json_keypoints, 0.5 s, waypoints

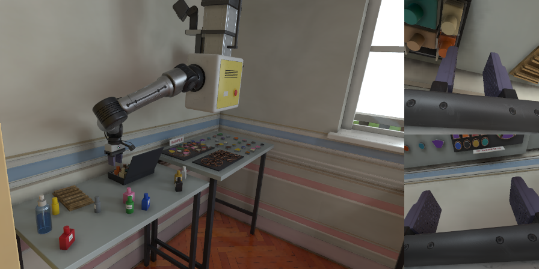R 281 -300 1420, 0 0 -100, 0 100 0, 94. L 355 367 961, 0 0 -100, -7 100 0, 37. Base. Camera -643 1210 1476, 48 -84 -26, -85 -52 7
{"right": {"points": [280.8, -300.2, 1539.6, 280.8, -357.1, 1419.5, 280.9, -243.1, 1419.6]}, "left": {"points": [354.5, 366.9, 1081.4, 352.9, 395.4, 961.4, 356.9, 338.5, 961.4]}, "base": [0.0, 0.0, 0.000]}

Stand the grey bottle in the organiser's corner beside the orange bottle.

{"right": {"points": [280.6, -300.2, 1539.3, 280.4, -357.2, 1419.4, 280.6, -243.2, 1419.3]}, "left": {"points": [249.6, 526.8, 1087.0, 233.9, 560.3, 966.9, 266.2, 492.4, 967.2]}, "base": [-0.1, 0.0, 0.000]}
